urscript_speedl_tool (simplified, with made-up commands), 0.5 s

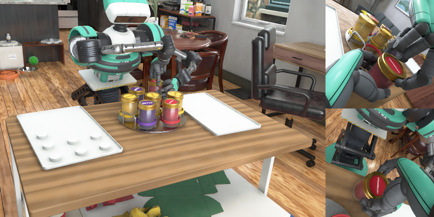R -6 478 1532, 0 100 1, -30 -1 95, 64, tips 16 7 124, 24 87 126, 6 87 125, -9 40 58, -21 40 53. L -4 526 1534, -91 26 -32, -33 2 94, 59, tips 15 -11 124, 22 -85 126, 4 -86 125, -13 -85 122, -26 -81 109. Base. Camera 580, 2 37 93, 100 -6 0

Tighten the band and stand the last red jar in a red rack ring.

right: speedl(in_tool([0.001, -0.002, 0.002, 0.01, -0.03, 2.09]), a=5)
right: rq_move(123)
right: set_thumb([0.000, 0.000, 0.000])
right: set_index([0.000, 0.000, 0.000])
right: set_middle([0.000, 0.000, 0.000])
right: set_ring([-0.002, 0.001, -0.001])
right: set_little([0.000, 0.000, 0.000])
left: speedl(in_tool([0.000, 0.000, 0.000, 0.00, 0.00, 0.00]), a=5)
left: rq_move(137)
left: set_thumb([0.000, 0.000, 0.000])
left: set_index([0.000, 0.000, 0.000])
left: set_middle([0.000, 0.000, 0.000])
left: set_ring([0.000, 0.000, 0.000])
left: set_little([0.000, 0.000, 0.000])
set_base([0.000, 0.000, 0.000])
